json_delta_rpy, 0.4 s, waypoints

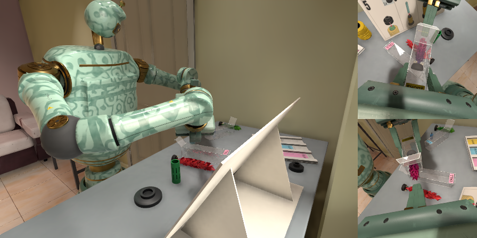R 513 -38 923, -32 65 -69, 90 44 -1, 0. L 460 72 934, 28 -53 -80, -88 -47 0, 44. Base. Camera 747 -593 1178, -43 85 -30, 90 44 -4

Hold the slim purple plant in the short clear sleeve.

{"right": {"position": {"x": -6.8, "y": 12.9, "z": -0.1}, "rotation": {"roll": -0.1, "pitch": -0.1, "yaw": 0.0}, "grip": 0.01}, "left": {"position": {"x": -0.3, "y": -0.3, "z": 0.2}, "rotation": {"roll": -0.1, "pitch": -0.2, "yaw": 0.8}, "grip": 0.34}, "base": {"forward": 0.2, "left": -0.1, "turn_left": 0.0}}
